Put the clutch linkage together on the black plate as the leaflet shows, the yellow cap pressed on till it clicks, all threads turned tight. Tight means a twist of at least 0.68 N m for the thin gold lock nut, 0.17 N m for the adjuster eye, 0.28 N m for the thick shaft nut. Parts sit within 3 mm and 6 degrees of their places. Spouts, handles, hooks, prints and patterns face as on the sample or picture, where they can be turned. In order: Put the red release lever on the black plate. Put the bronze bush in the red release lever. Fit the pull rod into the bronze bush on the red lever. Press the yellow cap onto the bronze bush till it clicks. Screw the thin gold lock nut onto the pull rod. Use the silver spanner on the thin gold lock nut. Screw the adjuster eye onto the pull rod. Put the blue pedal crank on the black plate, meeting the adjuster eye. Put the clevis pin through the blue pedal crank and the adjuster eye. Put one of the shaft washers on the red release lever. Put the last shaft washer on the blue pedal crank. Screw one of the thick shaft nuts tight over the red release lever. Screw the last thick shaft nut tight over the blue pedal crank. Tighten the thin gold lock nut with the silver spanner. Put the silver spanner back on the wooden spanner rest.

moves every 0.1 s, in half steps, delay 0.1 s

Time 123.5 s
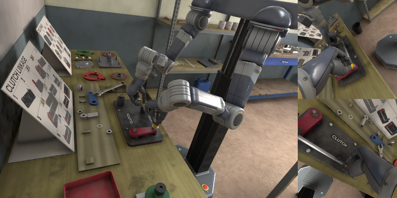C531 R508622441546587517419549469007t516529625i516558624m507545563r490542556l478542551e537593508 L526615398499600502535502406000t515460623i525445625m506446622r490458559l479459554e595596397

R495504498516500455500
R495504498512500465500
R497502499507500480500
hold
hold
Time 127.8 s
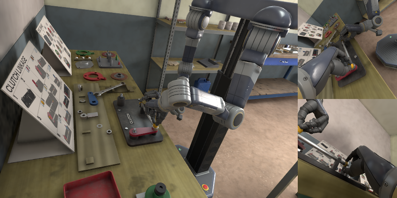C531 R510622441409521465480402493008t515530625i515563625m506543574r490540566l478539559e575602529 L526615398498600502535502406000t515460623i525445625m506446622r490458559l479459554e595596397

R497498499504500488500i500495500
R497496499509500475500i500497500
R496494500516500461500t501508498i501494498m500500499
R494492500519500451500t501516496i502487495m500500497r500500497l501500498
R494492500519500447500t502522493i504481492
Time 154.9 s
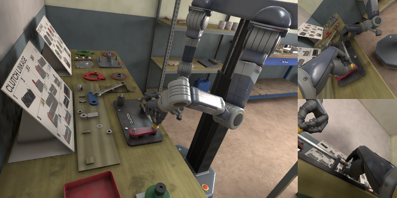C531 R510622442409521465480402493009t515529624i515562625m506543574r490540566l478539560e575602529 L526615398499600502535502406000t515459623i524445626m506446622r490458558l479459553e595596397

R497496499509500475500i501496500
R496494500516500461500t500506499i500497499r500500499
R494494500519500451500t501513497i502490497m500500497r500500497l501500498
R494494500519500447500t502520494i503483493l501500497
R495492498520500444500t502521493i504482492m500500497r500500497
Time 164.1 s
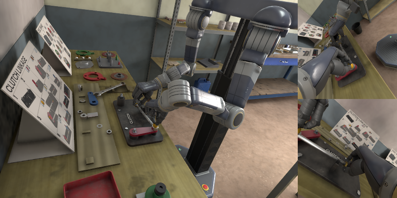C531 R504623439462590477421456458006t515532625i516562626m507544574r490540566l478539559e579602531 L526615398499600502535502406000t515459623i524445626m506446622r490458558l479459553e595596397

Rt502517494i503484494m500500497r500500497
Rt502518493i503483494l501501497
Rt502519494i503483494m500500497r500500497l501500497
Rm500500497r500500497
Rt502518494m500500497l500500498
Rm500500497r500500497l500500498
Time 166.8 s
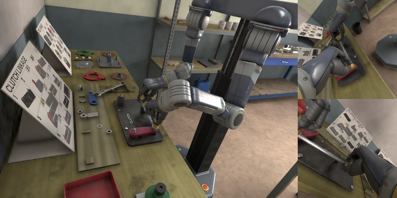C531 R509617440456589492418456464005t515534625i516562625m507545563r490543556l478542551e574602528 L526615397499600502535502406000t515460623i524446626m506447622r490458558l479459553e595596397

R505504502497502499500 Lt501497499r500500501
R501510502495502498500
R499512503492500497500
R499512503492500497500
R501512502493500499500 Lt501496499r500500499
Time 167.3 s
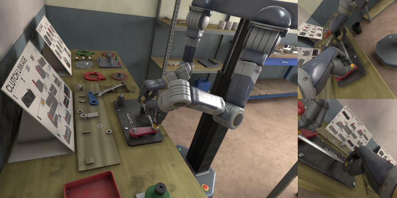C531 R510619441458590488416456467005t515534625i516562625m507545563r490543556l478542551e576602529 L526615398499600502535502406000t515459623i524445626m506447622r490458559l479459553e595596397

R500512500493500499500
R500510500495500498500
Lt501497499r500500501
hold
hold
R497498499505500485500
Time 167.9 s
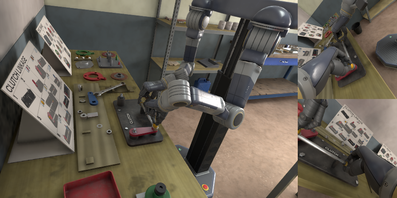C531 R510622441459590485416456469005t515534625i516562625m507545563r490543556l478542551e578602531 L526615398499600502535502406000t515459623i524445626m506447622r490458559l479459553e595596397

R495498498509500470500 Ll500500501
R492498497512500467500
R494498496514500466500
R495498498513500464500
R495498498513498464500
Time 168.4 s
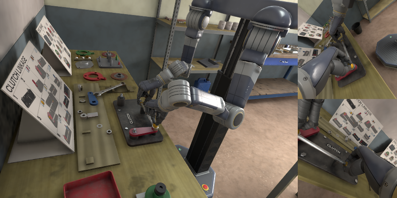C531 R509622441484598494407483466005t515533625i516561625m507545563r490543556l478542551e568602521 L526615398499600502535502406000t515459623i524445626m506447622r490458559l478459554e595596397

R495498498513498464500
R495498498512500467500
R497498497508500477500
hold
R502500499
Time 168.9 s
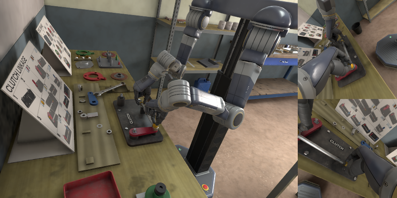C531 R509621441510599504407510465005t515533625i516561625m507545563r490543556l478542551e558601513 L526615398499600502535502406000t515459623i524445626m506447622r490458559l478459554e595596398

hold
R502500499501500497500
R499500498505500485500
R495502498510500472500
R495502498514500466500
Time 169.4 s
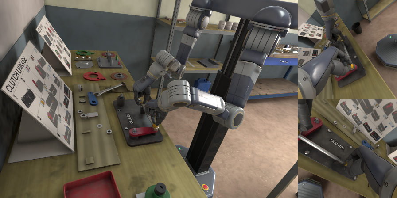C531 R509621441517598506408518466005t515533625i516561625m507545563r490543556l478542551e555599509 L526615398499600502535502406000t515459623i524445626m506447622r490458559l478459554e595596397

R494500496513500464500
R495500498513500464500
R495500498513500464500
R495502498513500464500
R497502497512500465500
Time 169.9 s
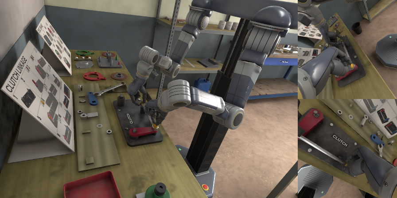C531 R509621441548586518419551470005t515533625i516561625m507545563r490543556l478542551e543593499 L526615398499600502535502406000t515459623i524445626m506447622r490458559l478459554e595596398

R495502498512500465500
R497502497512500467500
R499502498507500480500
hold
hold
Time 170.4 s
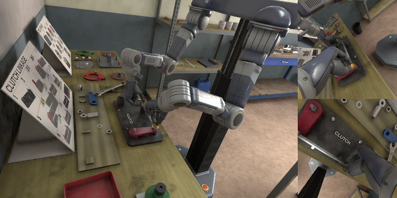C531 R508621440568569525435572476005t515533625i516561625m507545563r490543556l478542551e537587493 L526615398499600502535502406000t515459623i524445626m506447622r490458559l478459554e595596398

Rt502514495i502488496
Rt501505499i501496499
Rt500499500i500501500
Rt500498500i500502500
Rt500497500i500503500
Rt500495500i500503500
Rt500496500
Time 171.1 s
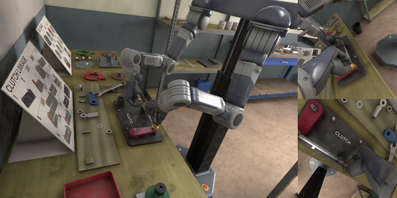C531 R509621440568569525435572476011t515529625i516566625m507545563r490543556l478542551e537587493 L526615398499600502535502406000t515459623i524445626m506447622r490458559l478459554e595596398

Ri500502500
R498500501499500503500t500498500i500500499m500499502r500499502l500499501
R498502501495500513500i500499500m500499506r500498504l500499504
R500502500489500526500m500498507r501496505l501498506
R504500500486500540500t500500499m499499507r500498506
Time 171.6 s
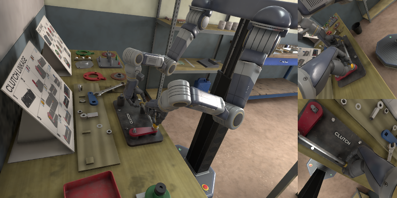C531 R508622440560577522428564473014t515526625i516567625m507543568r490541559l478540554e540590496 L526615398499600502535502406000t515459623i524445626m506447622r490458559l478459554e595596398

R508496503482500551500i499500500m499500502r500500504l500500502
R510494503481500553500t500501500m500500502r500501503l500500502
R510496504481500553500m500500502r500500502l501499502
R510498504479500554500r500500502l501499503
R510498504479500554500m500500502r500500502
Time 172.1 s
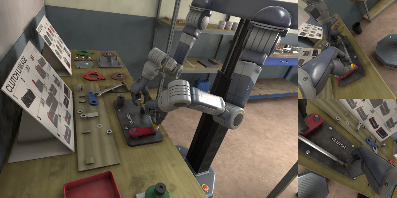C531 R509622440515599505408516465013t515527625i515567625m506542572r490540564l479539558e556600511 L526615398499600502535502406000t515459623i524445626m506447622r490458559l478459554e595596398

R510500503481500553500m500501502
R510502503482502555500
R510502504480502556500
R510504504480500556500
R510506503480500556500
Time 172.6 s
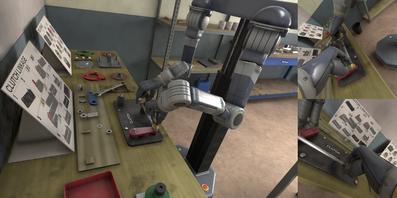C531 R509621441464592486413462468013t515527625i515567625m506543574r490541566l479539559e576602529 L526615398499600502535502406000t515459623i524445626m506447622r490458559l478459554e595596397

R508508503480500556500
R507508501480500556500
R507510501482500555500
R505510502482500555500
R504508500479500554500
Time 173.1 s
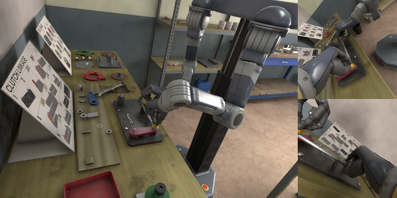C531 R510622441424559472445419479013t515527625i515567625m506543574r490541566l479539559e581600537 L526615398498600502535502406000t515459623i524445626m506447622r490458559l478459554e595596397

R504506498481500544500
R502504499486500534500
R500502500492500518500
hold
hold
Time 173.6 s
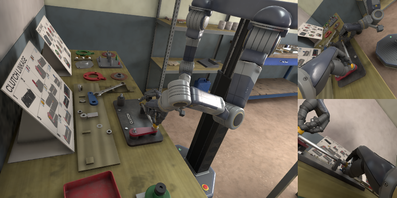C531 R511622441412534466468406489013t515527625i515567625m506543574r490541566l479539559e577601533 L526615398499600502535502406000t515459623i524445626m506447622r490458559l478459554e595596397

hold
R498498501505500487500
R494496502511500474500
R494494502515502462500
R494492500519502451500
R494490496519500447500
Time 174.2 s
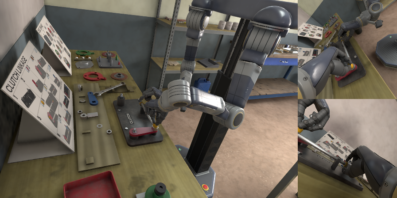C531 R510622441422556471447417481013t515527625i515567625m506543574r490541566l479539559e582600537 L526615398498600502535502406000t515459623i524445626m506447622r490458559l478459554e595596397

R494492496517498447500
R494494496516498455500
R495496498512498467500
R499500498508498482500
hold
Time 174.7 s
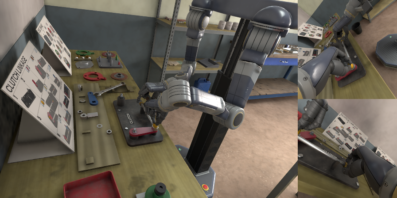C531 R510621441449584480421446471013t515527625i515567625m506543574r490541566l479539559e581601534 L526615398499600502535502406000t515459623i524445626m506447622r490458559l478459554e595596397

hold
hold
Rt500506500i500495500
hold
Rt500506500i501495500
Rt500501500i501495500
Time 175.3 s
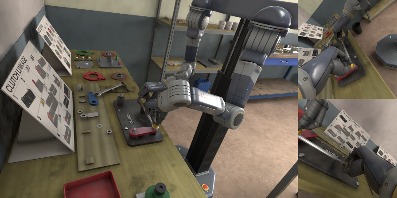C531 R510622441452586481420448470008t515531625i515563626m506543574r490541566l479539559e580601533 L526615398499600502535502406000t515459623i524445626m506447622r490458559l478459554e595596397

Ri500497500
Rt501510497i501492498m500500499r500500499l500500499
Rt502519494i502484494m500500497r500500497l500500498
Rt503526491i504478491l501500497
Ri504479491m500500497r500500497
Rt502525491i504479491m500500497r500500497l501501497
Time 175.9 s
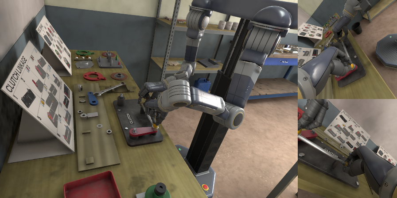C531 R510622441452586481420448470005t515533625i516560625m507543571r490540563l479539557e580601533 L526615398499600502535502406000t515459623i524445626m506447622r490458559l478459554e595596397

Rm500500497
Rm500500497r500500497l500500498
R497500499502500495500m500500497r500500497l500500498
R495498498508500482500
R493498499511502469500m500500497r500501497l500501498
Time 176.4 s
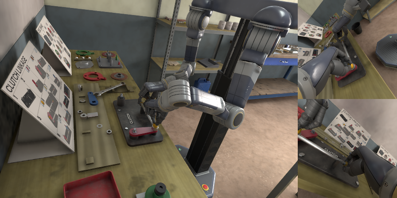C531 R510622441457589483417454469005t515533625i517560625m507544566r490540559l479540553e579601532 L526615398498600502535502406000t515459623i524445626m506447622r490458559l478459554e595596397

R490498497515500457500
R490498496518500449500
R490500496519498447500t503525490m500501498r499501499l500501499
R491502495519498447500
R491502495519498447500
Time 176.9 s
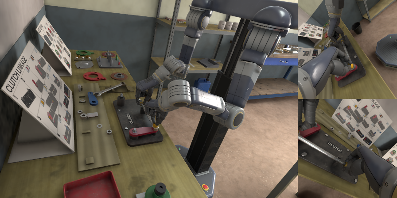C531 R509622441500600499406500465006t516531625i517559625m507544563r490542557l478541552e562602517 L526615398499600502535502406000t515459623i524445626m506447622r490458559l478459554e595596397

R494502496519498451500i502481493r500501499l500501499
R495502498515500462500
R497500497509500475500
hold
hold
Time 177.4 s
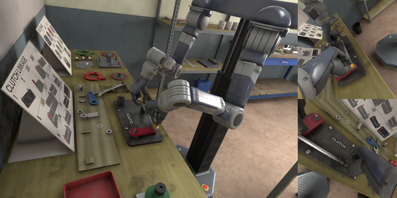C531 R508622440529595510411531466006t515532625i516560625m507545563r490543556l478542551e550598507 L526615398499600502535502406000t515459623i524445626m506447622r490458559l478459554e595596398

hold
hold
R497502499504500490500
R497502499508500477500
R495504498512500467500
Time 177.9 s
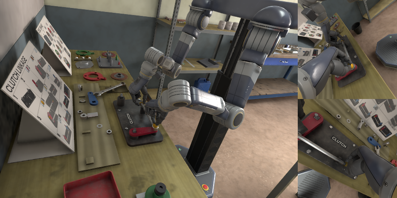C531 R508622440536592513414538467006t515532625i516560625m507545563r490543556l478542551e547596505 L526615398499600502535502406000t515459623i524445626m506447622r490458559l478459554e595596398

R492506497516500461500
R492506497517500456500
R495504498515500457500
R496504500512500465500
R497502499509500475500
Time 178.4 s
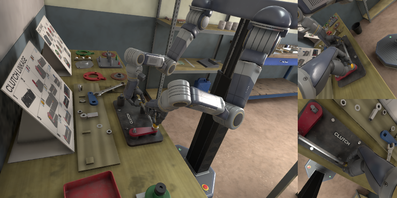C531 R508622440566571524434571475006t516531625i516559625m507545563r490543556l478542551e536588494 L526615398499600502535502406000t515459623i524445626m506447622r490458559l478459554e595596398

R499502498505500487500
R500500500502500495500
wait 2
Rt502520494i503485495
Rt501507498i501495498
Rt500499500i500501500
Rt500498500i499502500
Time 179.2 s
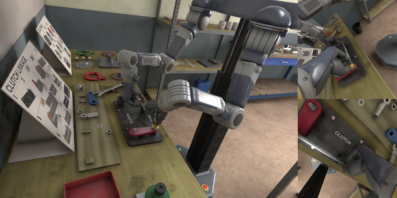C531 R508622440571566526439575476007t516531625i516560625m507545563r490543556l478542551e534586493 L526615398499600502535502406000t515459623i524445626m506447622r490458559l478459554e595596398

Rt500497500i499503500
Rt500496500i500504500
Rt500496499i500506500m500501503r500500503l501498504
Rt500498499i500503500m500499504r500499503l500499503
Rt500500499m500499509r500498507l501498506
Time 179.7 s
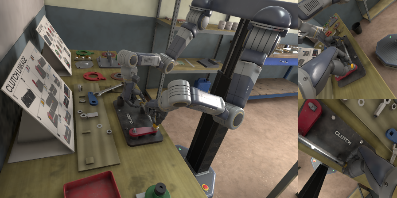C531 R508622440571566526439575476015t515526624i515567625m507545565r490542558l478541553e534586493 L526615398499600502535502406000t515459623i524445626m506447622r490458559l478459554e595596398

Rm500498506r500499504
R500500500499500503500m500498504l500500503
R503500501495500515500m499500502r500500502l500500502
R503498503490500528500m499500502r500500502l500500502
R505494502485500543500l501499502
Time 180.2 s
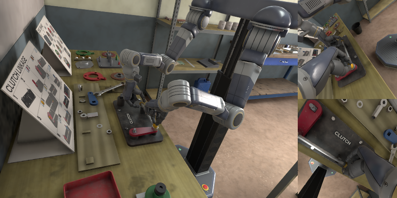C531 R508622440563574523431567473014t515526624i515567625m506543572r490541563l478540558e537589496 L526615398499600502535502406000t515459623i524445626m506447622r490458559l478459554e595596398

R508494503481500553500m500501502r500500502
R510494504479500558500
R510496504479502558500
R512496504479500558500r500499501
R512498504479500558500
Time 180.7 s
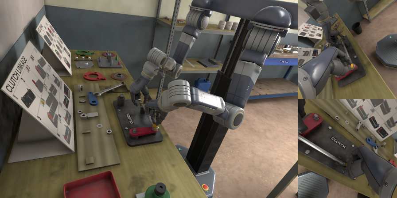C531 R509622441515599506408516465014t515526624i515567625m506543574r490541565l479539559e555600511 L526615398499600502535502406000t515459623i524445626m506447622r490458559l478459554e595596398

R510500504479500558500
R510502504479500558500
R510502504479500558500
R510504503477502561500
R510506503477502561500
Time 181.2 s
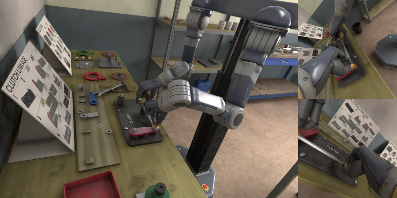C531 R509621441466593487413464468014t515526624i515567625m506544574r490540566l479539559e574602527 L526615398499600502535502406000t515459623i524445626m506447622r490458559l478459554e595596397

R510510503479500558500e533490545
R508512503479500558500e510494529
R505512502479500560500
R503510501479500560500
R504508498479500558500
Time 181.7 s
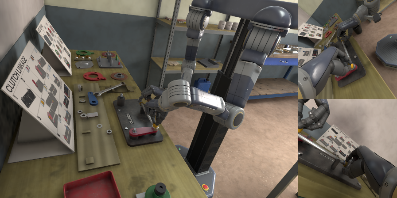C531 R510623441420552470451415482014t515526624i515567625m506544574r490540566l479539559e580601536 L526615398498600502535502406000t515459623i524445626m506447622r490458559l478459554e595596397

R504506498481500549500
R504504498485500537500
R502502499491500521500
hold
hold
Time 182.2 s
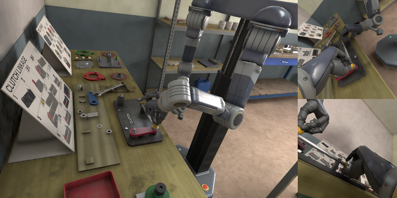C531 R511623441409523466478403492014t515526624i515567625m506544574r490540566l479539559e574602529 L526615398499600502535502406000t515459623i524445626m506447622r490458559l478459554e595596397

R498500501500500500500t500503500i500497500
R498500501499500503500t500504500
Ri500497500
Rt500503500i500496500
Rt500499500
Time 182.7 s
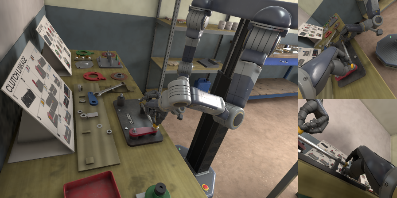C531 R510622441409522465479402493009t515529624i516563625m506544574r490540566l479539559e574602529 L526615398499600502535502406000t515459623i524445626m506447622r490458559l478459554e595596397

Ri500496500
Ri500496500
Ri500496500
Rt500506499i501495499
Rt501514496i502488495m500500497r500501498l500500498
Rt502522493i504480491r500500497
Rt502522493i504480491m500500497l501500497
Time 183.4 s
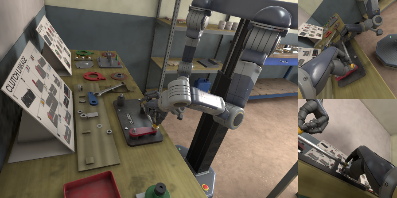C531 R510622441409522466479402493007t515530624i516559625m506544573r490540565l479539558e574602529 L526615398499600502535502406000t515459623i524445626m506447622r490458559l478459554e595596397

R499500498501500497500i504480491m500500497r500500497
R497498499505500487500m500500497r500500497l501501497
R497496497512500471500i499479491m500500497
R495492498517500456500t503521493m500500497r500500497l500500498
R493490499521500446500t504521492m500500497l500500498
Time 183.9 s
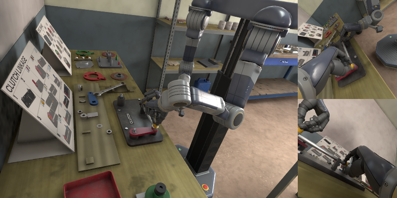C531 R510622441413538467465407487004t513531624i520556624m506544568r490540561l479540555e577602532 L526615398498600502535503406000t515459623i524445626m506446622r490458559l478459554e595596397

R489490505521502442500t509523492i502485494m500500497r500501497l500500498 Lr500501501
R488492507521502440500
R487494505521502440500i501488495m500501497l500501498
R487494501521500442500i500487495r499501498
R487496501523500441500t508527490i500488495
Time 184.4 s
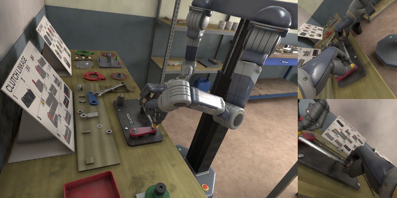C531 R510621440451585480420447470001t518533624i517553623m506545563r490541557l479541551e579601533 L526615398498600502535503406000t515458623i524444626m506446622r490459560l478459554e595596398

R484500504524502438500t499521492i503483493l500501499
R484502502524502438500r500502499
R486504502524500438500
R486508503525500436500
R486510503525500436500
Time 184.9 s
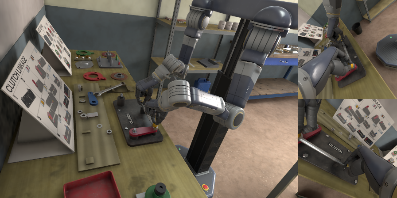C531 R508621439504600500407504464001t518533624i517553624m506545563r490543556l478542551e560601514 L526615398498600502535503406000t515458623i524444626m506446622r490459560l478459554e595596398

R489510505525500436500
R489510505525502436500
R491512504526502437500
R493514505524500438500
R496512506521500446500t499516495i502488495
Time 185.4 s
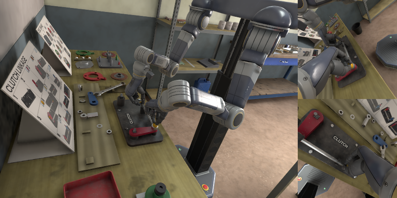C531 R507621439556580520425560471000t518535623i517553624m506545563r490543556l478542551e540590496 L526615398498600502535503406000t515458623i524444626m506446622r490459560l478459554e595596398

R501512508517500458500t498509497i501494497m500500501r500499501l500500501
R506510508510500477500t497501500i500499500m500499503r500499503l501499503
Rm500499505r500499504l501499504
Rr500499504
Ri500497499m500500503l500499502
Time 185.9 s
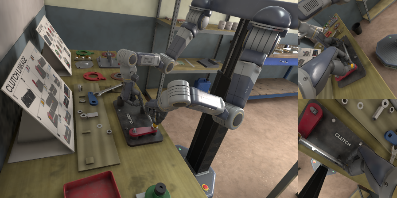C531 R507621439570567525438574475000t519539622i517554625m506544567r490542560l479540554e535585492 L526615398498600502535503406000t515458623i524444626m506446622r490459560l478459554e595596398

Ri500497499
Rt499500500i500499499m500500499r500500499
Rt500499500i500501500l500501499
Rt500498500i500502500
R506506508t500496500i500504500
Rt499494500i499505500
Rt497489502i498510501m500500502r500500502l501499502
Rt495486503i498512502m500499504r500500503l501498503
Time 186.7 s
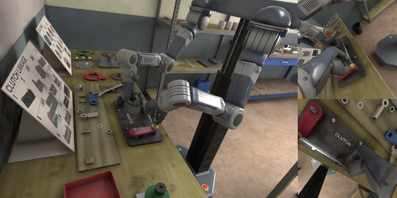C531 R507622439570567525438575475000t520538621i517557624m506544567r490541560l478541554e535586492 L526615398498600502535503406000t515458623i524444626m506446622r490459560l478459554e595596398

Rt494484503i498512501m500498504r500500503l501499504
Rt494488502i499504501m500499504l500499504
Rt498499501i500499500r500500502l500500502
R502498499496500512500t500504500r500500502l500500502
R503496501492500527500t501506500m500501502
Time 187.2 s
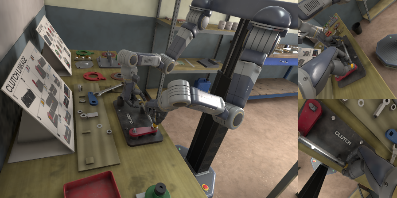C531 R508622440570566526439575476020t514521625i515569626m506542572r490541563l479539559e535586492 L526615398498600502535503406000t515458623i524444626m506446622r490459560l478459554e595596398

R508496503485502543500r500499502
R510496503481502553500t501502500
R510494504479500558500
R510496504479500558500
R510498503479500558500
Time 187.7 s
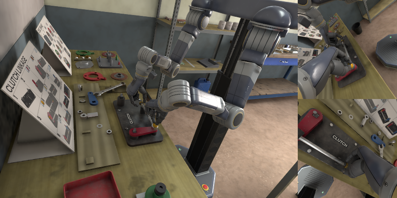C531 R508622440537592514414540468014t515526625i515567625m507543574r490540566l479539560e548596504 L526615398498600502535503406000t515458623i524444626m506446622r490459560l478459554e595596398

R512498502479500558500
R512498504479500558500
R510502504479502560500
R510504504477502561500
R512504502477500561500
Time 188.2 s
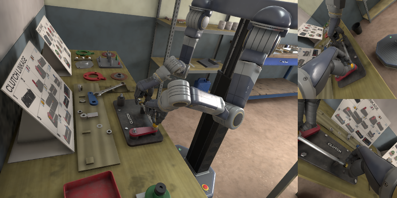C531 R509621441477597491409475467013t515527625i515567625m507543574r490540566l479539560e574602527 L526615398498600502535503406000t515458623i524444626m506446622r490459560l478459554e595596398

R510506503479500558500
R510510503480500558500
R507512501480500558500t500501499e510494529
R504512500479500558500
R504512500477500561500
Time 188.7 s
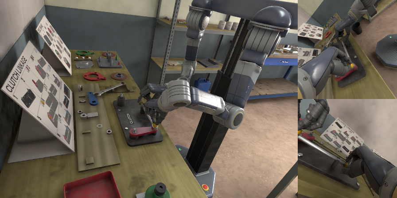C531 R510622441431567474437426477013t515528624i515567625m507543574r490540566l479539560e581600537 L526615398498600502535503406000t515458623i524444626m506446622r490459560l478459554e595596398

R504510500477500561500
R506506498480500551500
R503504497485500538500
R499502498492500523500
R500502500497500508500
